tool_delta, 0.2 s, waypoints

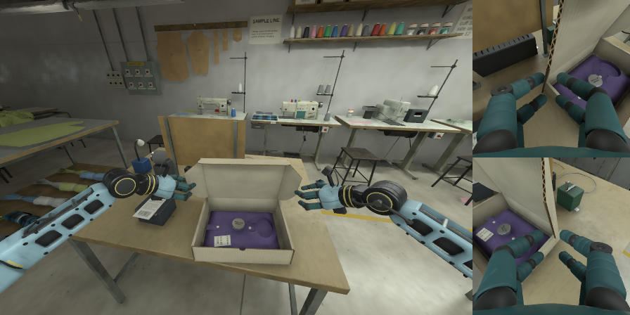R 237 381 426, -49 57 66, 80 0 60, 22, tips 19 -18 131, 19 20 131, -19 19 131, -19 -19 131. L -177 379 464, 56 57 60, 73 0 -68, 15, tips 19 15 130, 19 -17 130, -19 -14 129, -19 14 129. Base. Camera 581, 0 48 88, 100 0 0

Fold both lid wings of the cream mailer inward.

R518501516499501501492t500502500i500496499m500496499r500504500 L505501504503501498485t500495498i500510496m500508496r500492496
